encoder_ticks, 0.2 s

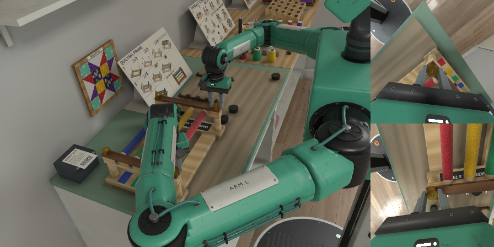R joints 75 45 -76 121 -98 98 165, 482 -175 974, 0 0 -100, 100 -2 0, 29. L joints 87 47 -90 116 87 -89 -166, 511 194 974, 0 0 -100, 81 58 0, 29. Torso joints 646. Base. Camera 159 780 1677, 35 -71 -61, -92 -37 -10
2898,2564,1188,3423,937,3165,3925,29,3041,2588,1022,3371,3040,1037,164,29,646,0,0,2048

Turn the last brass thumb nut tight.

2899,2565,1185,3422,937,3164,3855,1,3039,2587,1025,3370,3040,1035,232,0,646,0,0,2048
